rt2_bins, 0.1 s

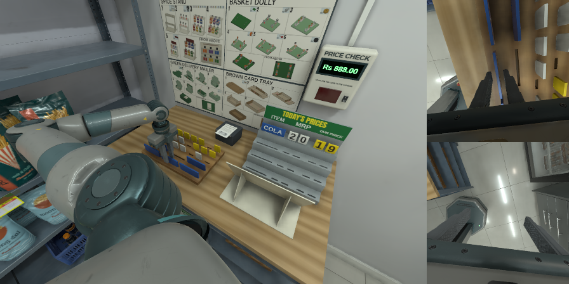R 457 -391 351, 0 0 -100, 0 -100 0, 128. L 220 663 54, 0 0 -100, 91 41 -1, 27. Base. Head 57 41. Camera 98 72 640, 41 64 -65, 84 -54 0

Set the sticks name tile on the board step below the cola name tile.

0 128 128 128 128 128 128 0 128 128 128 128 128 128 201 128 128 128 128 128
